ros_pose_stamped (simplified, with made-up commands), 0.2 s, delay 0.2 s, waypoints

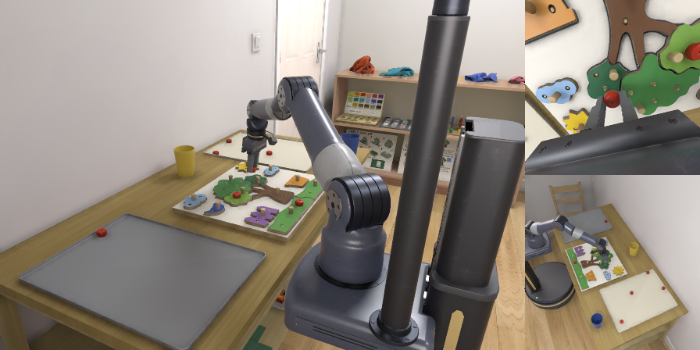R 541 -453 899, 11 0 -99, 4 100 1, 27. Base. Camera -74 774 1449, 39 -83 -39, -90 -43 1
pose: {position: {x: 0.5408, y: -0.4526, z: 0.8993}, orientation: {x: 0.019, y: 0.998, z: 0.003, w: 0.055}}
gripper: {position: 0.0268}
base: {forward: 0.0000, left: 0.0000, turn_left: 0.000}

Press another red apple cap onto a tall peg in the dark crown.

pose: {position: {x: 0.5361, y: -0.4667, z: 0.8809}, orientation: {x: 0.023, y: 0.998, z: 0.002, w: 0.058}}
gripper: {position: 0.0000}
base: {forward: -0.0001, left: 0.0001, turn_left: 0.000}
